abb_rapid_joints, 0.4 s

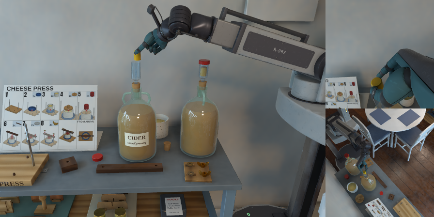R joints -5 105 61 129 75 -56, 705 -98 453, 74 -16 -65, -21 -98 1, 5, tips 15 29 122, 15 66 123, 7 33 76, -8 29 69, -17 31 61. Torso joints 688. Base. Camera 672 882 618, -6 -92 -38, -100 6 1
MoveAbsJ [-4.9,105.3,61.4,128.5,75.2,-56.1], vmax, fine, tool0;
g_MoveTo 5.3;
Set_thumb [15.1,29.1,121.5];
Set_index [15.2,65.9,122.6];
Set_middle [6.8,33.0,75.8];
Set_ring [-8.3,29.0,68.7];
Set_little [-17.0,31.1,60.5];
Set_torso [687.9];
Set_base [0.0,0.0,0.0];

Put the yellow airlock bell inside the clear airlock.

MoveAbsJ [-4.7,102.8,63.2,127.4,73.1,-54.0], vmax, fine, tool0;
g_MoveTo 0.0;
Set_thumb [16.0,34.9,119.9];
Set_index [16.3,60.9,121.8];
Set_middle [6.7,32.9,75.5];
Set_ring [-8.5,28.9,66.8];
Set_little [-16.2,31.3,61.4];
Set_base [0.1,0.0,0.0];
